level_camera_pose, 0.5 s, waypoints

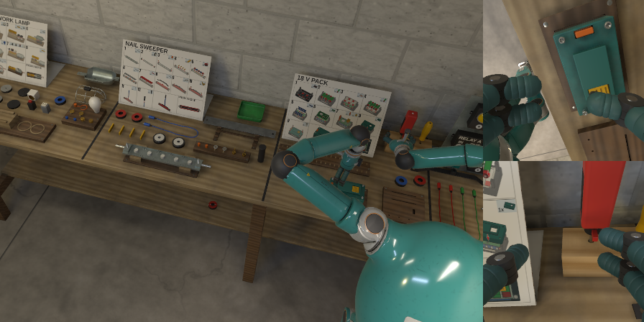R 732 1307 1278, 22 39 89, 97 -1 -23, 58, tips 0 -38 146, 12 37 147, -12 37 147. L 469 1314 1054, 0 100 0, 56 0 83, 33, tips 0 26 129, 12 -24 131, -12 -24 131. Base. Camera 1485, 5 76 65, 100 -6 0
R683827570522539589597499477058t500500500i500500500m500500500 L617828514500600500556500583033t500500500i500500500m500500500 B500500500

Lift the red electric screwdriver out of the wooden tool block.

L617828514500600500556500583034 B499462499
